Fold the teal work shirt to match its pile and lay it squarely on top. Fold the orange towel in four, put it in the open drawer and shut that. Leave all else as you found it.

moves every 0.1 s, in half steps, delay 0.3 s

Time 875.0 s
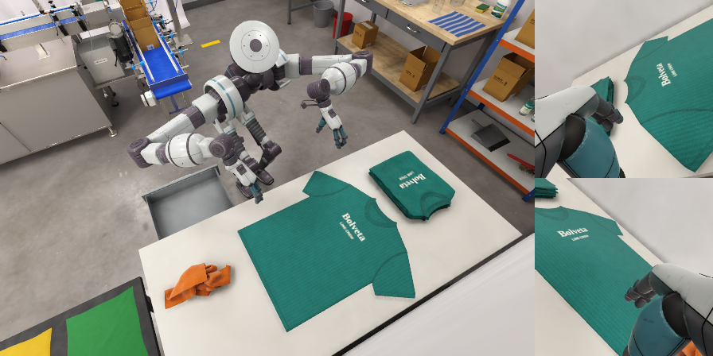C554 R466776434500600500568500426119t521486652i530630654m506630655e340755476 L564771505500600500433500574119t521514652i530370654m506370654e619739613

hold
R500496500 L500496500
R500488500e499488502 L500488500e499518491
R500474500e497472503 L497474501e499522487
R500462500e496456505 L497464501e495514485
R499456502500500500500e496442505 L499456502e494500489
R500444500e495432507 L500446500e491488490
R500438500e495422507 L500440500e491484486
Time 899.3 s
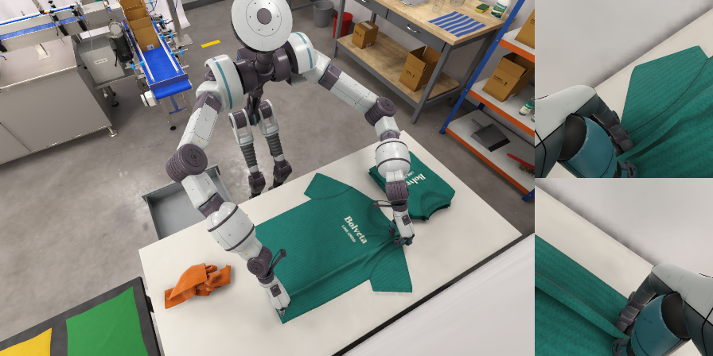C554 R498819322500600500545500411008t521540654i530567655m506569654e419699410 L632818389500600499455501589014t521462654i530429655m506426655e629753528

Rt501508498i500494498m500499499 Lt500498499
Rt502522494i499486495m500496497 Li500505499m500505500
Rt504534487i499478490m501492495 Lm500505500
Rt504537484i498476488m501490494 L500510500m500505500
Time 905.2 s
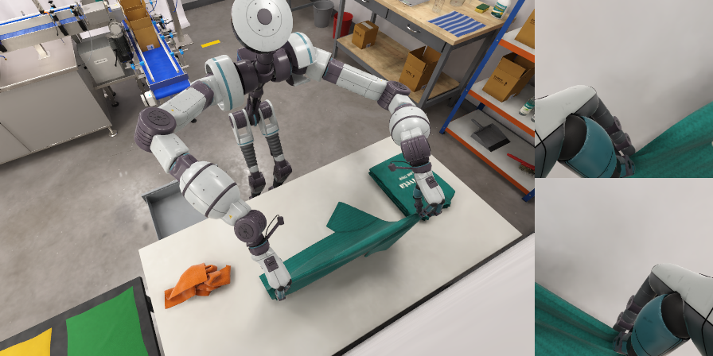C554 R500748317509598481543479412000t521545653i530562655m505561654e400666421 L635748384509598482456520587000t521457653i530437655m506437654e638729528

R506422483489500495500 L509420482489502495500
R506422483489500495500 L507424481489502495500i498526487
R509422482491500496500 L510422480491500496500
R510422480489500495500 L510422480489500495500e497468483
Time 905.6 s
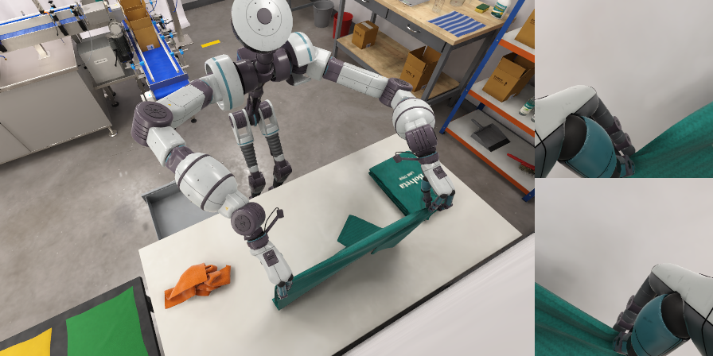C554 R502731313514596474543471415000t521545653i530562655m505561654e399661423 L637730381513596474457529586000t521457653i530437655m506437655e638722526

R512422479489500495500 L511422479489500495500
R511424479489500495500 L512426479490500493500
R512422475489500495500 L512424475487500494500
R513426473489500495500 L513424473487500494500
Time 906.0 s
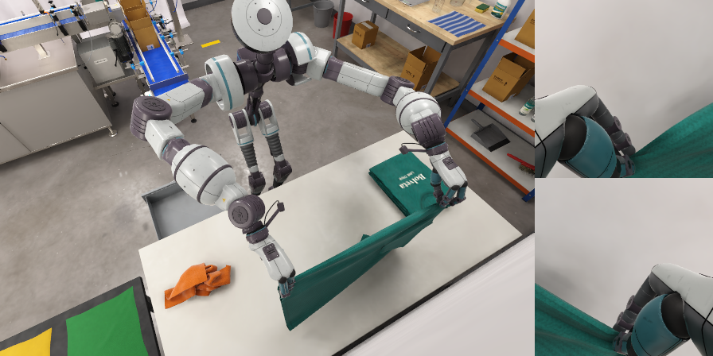C554 R503717309517593468542464416000t521545653i530562655m505561654e399657425 L638716377516594468459535584000t521457653i530437655m506437655e637718523

R514428471487500494500 L514428471489500495500e489468477
R513432473489500495500e516492499 L513432473489500495500
R512440475491500496500e517496497 L512438475489500495500
R509452478491500496500 L510452480491498496500
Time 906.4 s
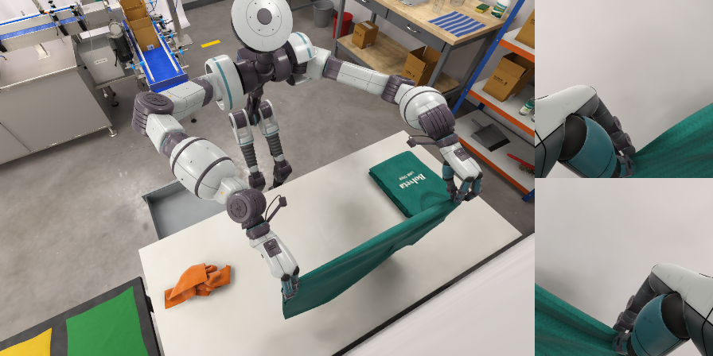C554 R506701304520590462540457419000t521545653i530562655m505561654e402654425 L641701371519590462460543581000t521456653i530437655m506437655e635712518

R508462484493500496500 L508462484493498496500
R504480491 L503480490
L504492497
hold
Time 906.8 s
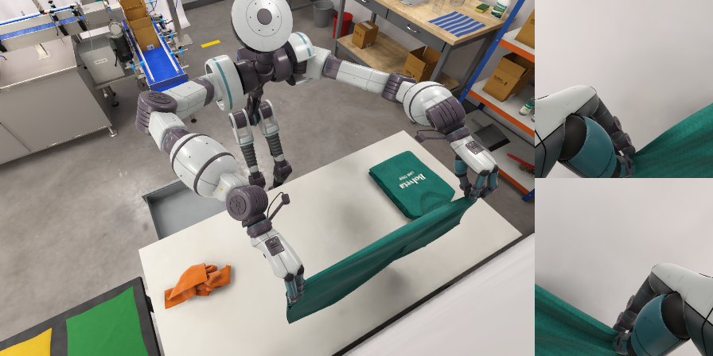C554 R509690299523587456539451422000t521545653i530562655m505561654e405653425 L644689366522587456461549578000t521456653i530437655m506437655e633706514

hold
hold
hold
hold
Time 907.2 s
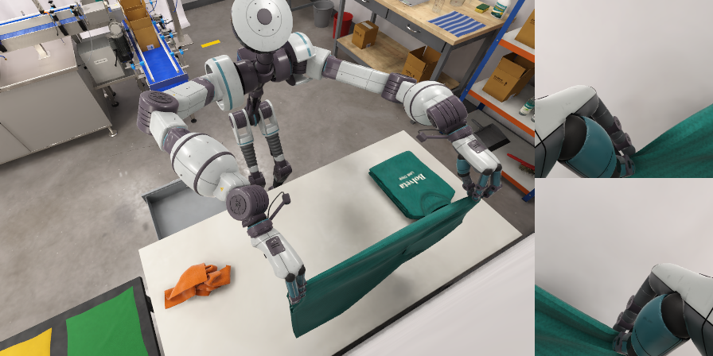C554 R509688298523587456539450423000t521545653i530562655m505561654e407652425 L644687365522587455461550577000t521456653i530437655m506437655e632706513

hold
hold
hold
hold
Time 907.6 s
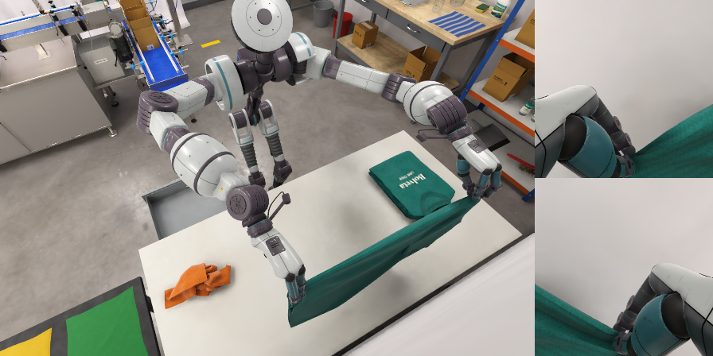C554 R509688298523587456539450423000t521545653i530562655m505561654e407652425 L644687365522587455461550577000t521456653i530437655m506437655e632706513

hold
hold
hold
hold
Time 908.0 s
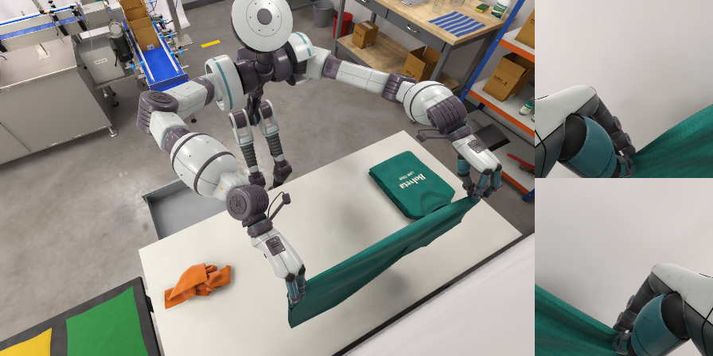C554 R509688298523587456539450423000t521545653i530562655m505561654e407652425 L644687365522587455461550577000t521456653i530437655m506437655e632706513

hold
hold
hold
hold
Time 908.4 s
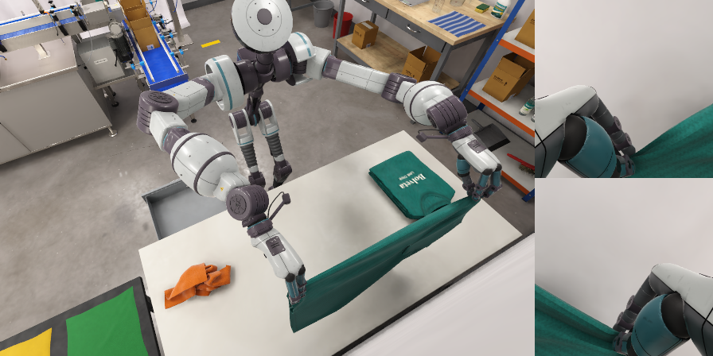C554 R509688298523587456539450423000t521545653i530562655m505561654e407652425 L644687365522587455461550577000t521456653i530437655m506437655e632706513

hold
hold
hold
hold
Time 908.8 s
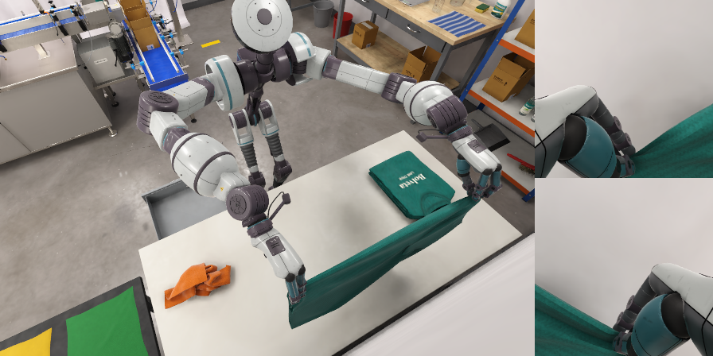C554 R509688298523587456539450423000t521545653i530562655m505561654e407652425 L644687365522587455461550577000t521456653i530437655m506437655e632706513

hold
hold
hold
hold
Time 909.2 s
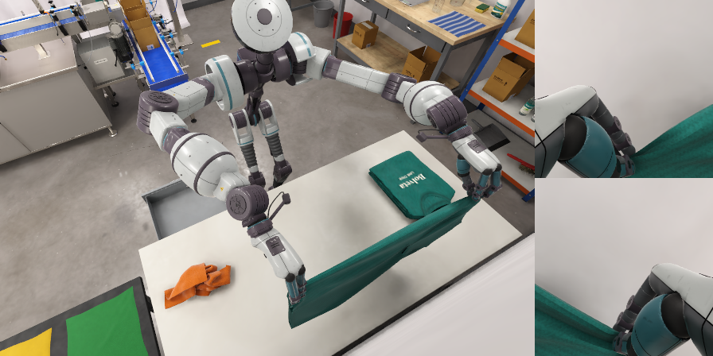C554 R509688298523587456539450423000t521545653i530562655m505561654e407652425 L644687365522587455461550577000t521456653i530437655m506437655e632706513

hold
hold
hold
hold
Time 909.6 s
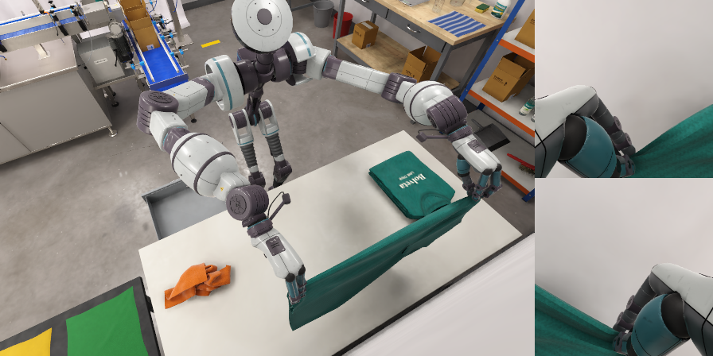C554 R509688298523587456539450423000t521545653i530562655m505561654e407652425 L644687365522587455461550577000t521456653i530437655m506437655e632706513

hold
hold
hold
hold
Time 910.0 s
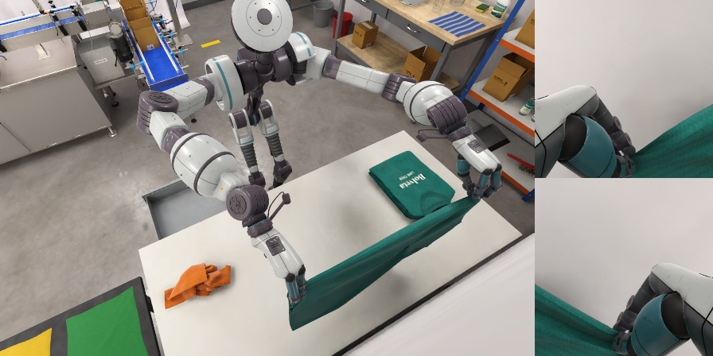C554 R509688298523587456539450423000t521545653i530562655m505561654e407652425 L644687365522587455461550577000t521456653i530437655m506437655e632706513

R495508511 L495508511
R489520521 L489520521
R482532531 L486532533
R479536538497502501500 L479536541
R475544546 L478546549
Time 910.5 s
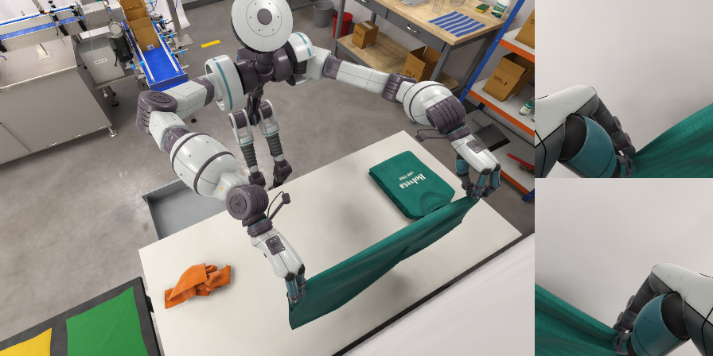C554 R509689299523587456539450423000t521545653i530562655m505561654e406652425 L644689367523587455461550577000t521456653i530437655m506437655e633706513

R474552552 L476552553e526530555
R474556552 L475556555
R474556552 L473556554
R472556551 L474554552
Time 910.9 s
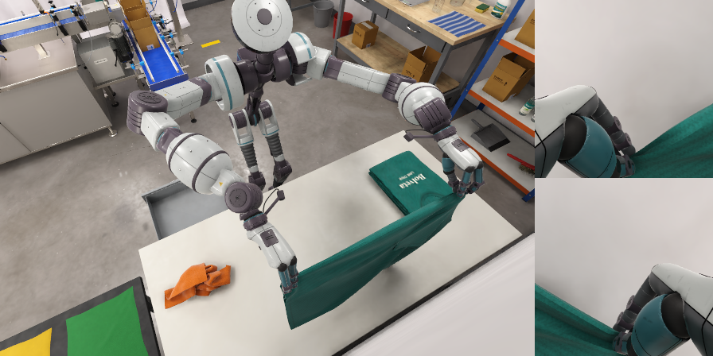C554 R504697307522586454538449423000t521545653i530562655m505561654e397654427 L640697375523586455461551577000t521456653i530437655m506437655e637712521

R472558551 L474558552
R472558551 L474558552
R474556552 L476558553e513522554
R474558552 L476556553e513518555
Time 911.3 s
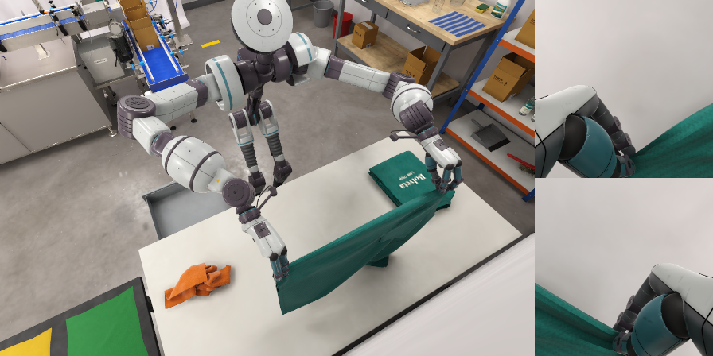C554 R498710319522586454538449423000t521545653i530562655m505561654e383662430 L634709387523586455461551577000t521456653i530437655m506437655e642721535

R474556552e454540513 L474556552e512518553
R472560551e454542515 L474558552
R472558551e456542516 L474558552
R473556549 L474556552
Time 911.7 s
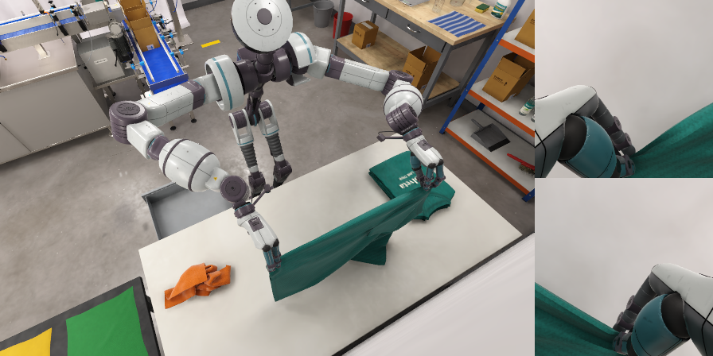C554 R494720329522586454538449423000t521545653i530562655m505561654e375667432 L629719397523586455461551577000t521456653i530437655m506437655e644724543

R472556551 L474556552
R472558551 L473558554
R474556552 L473556554
R474556552 L476554553
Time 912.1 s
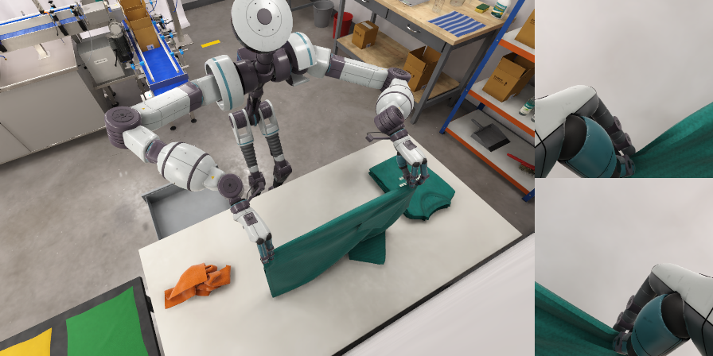C554 R488732339522586454538449423000t521545653i530562655m505561654e366676435 L624731407523586455461551577000t521456653i530437655m506437655e646728554

R473556554 L474556552
R473556554 L474554552e504506551
R471556553 L473556554
R471556553 L475554555
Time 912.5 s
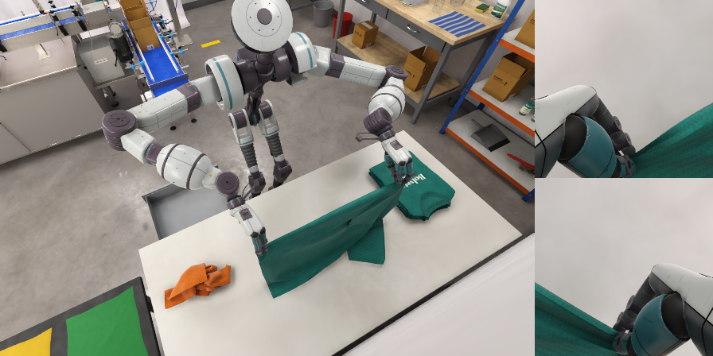C554 R483743350522586454538449423000t521545653i530562655m505561654e358683440 L619743418523586455461550577000t521456653i530437655m506437655e646733564

R472556551 L473556554
R476550548 L476550548
R479546543 L479546543
R482536536 L485536535501500498500
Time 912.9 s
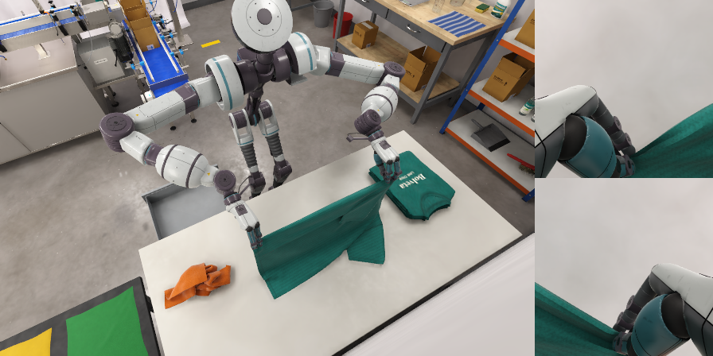C554 R477756362522586454538449423000t521545653i530562655m505561654e350692446 L612755430522586455461550577000t521456653i530437655m506437655e646735577

R487528527 L487526527
R491516513 L493516514
L497506505
hold
